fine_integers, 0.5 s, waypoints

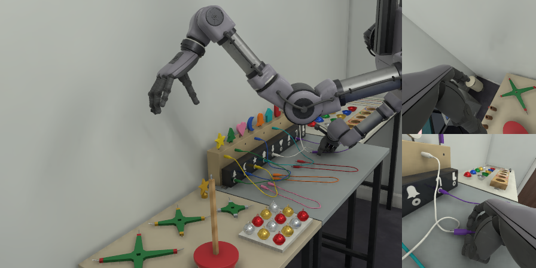R 175 -596 -2, 42 -16 -89, -39 -92 -2, 6, tips 15 32 108, 22 62 109, 5 43 74, -11 40 66, -27 38 60. L 694 237 497, -6 9 -99, -86 -51 0, 96, tips 15 12 123, 26 -105 124, 5 -106 125, -16 -106 122, -40 -102 103. Base. Camera 516 1330 806, 10 -94 -34, -99 -8 -6
17509,-59594,-159,29234,-5915,7036,577,1518,3170,10781,2223,6183,10940,500,4311,7422,-1131,4020,6612,-2704,3762,5955,69370,23734,49700,-26887,15237,1457,9600,1503,1199,12308,2592,-10544,12443,500,-10620,12530,-1612,-10633,12168,-3972,-10203,10318,0,0,0

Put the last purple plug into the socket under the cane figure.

17571,-59612,-514,29232,-5938,7036,1,1539,3585,10831,2123,5683,10941,500,4330,7369,-1177,3997,6541,-2693,3742,5909,69375,23730,49699,-26890,15238,1456,9600,1500,1195,12309,2592,-10541,12444,500,-10617,12530,-1612,-10633,12168,-3972,-10201,10319,12,-8,4
